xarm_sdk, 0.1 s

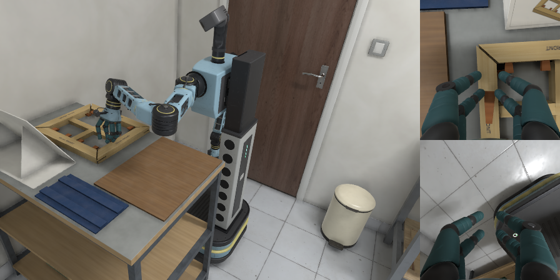R 149 -281 373, 0 0 -100, -83 56 0, 20, tips 19 -18 131, 19 18 131, -19 18 131, -19 -18 131. L 286 501 926, 2 33 -94, 100 -6 0, 27, tips 19 22 131, 19 -22 131, -19 -17 133, -19 16 133. Base. Camera -586 1259 1634, 38 -76 -53, -87 -49 8
right.set_servo_cartesian([149.4, -281.0, 373.2, 179.8, -0.1, -124.0])
right.set_gripper_position(150)
right.move_thumb(18.6, -17.9, 131.3)
right.move_index(18.6, 18.0, 131.3)
right.move_middle(-18.6, 18.0, 131.3)
right.move_ring(-18.6, -18.0, 131.3)
left.set_servo_cartesian([286.1, 501.2, 925.6, 179.7, -19.4, 86.7])
left.set_gripper_position(207)
left.move_thumb(18.6, 21.6, 131.1)
left.move_index(18.6, -21.8, 131.2)
left.move_middle(-18.6, -16.8, 132.8)
left.move_ring(-18.6, 16.0, 132.8)
base.move(0.0, 0.0, 0.0)

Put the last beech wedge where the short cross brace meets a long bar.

right.set_servo_cartesian([149.4, -280.7, 373.1, 179.8, -0.1, -124.0])
right.set_gripper_position(151)
right.move_thumb(18.6, -18.0, 131.3)
right.move_index(18.6, 18.0, 131.5)
right.move_middle(-18.6, 18.0, 131.5)
right.move_ring(-18.6, -18.0, 131.5)
left.set_servo_cartesian([334.6, 450.6, 923.4, 179.6, -19.3, 85.9])
left.set_gripper_position(206)
left.move_middle(-18.6, -4.7, 129.1)
left.move_ring(-18.6, 3.2, 128.7)
base.move(-0.1, 0.0, 0.0)
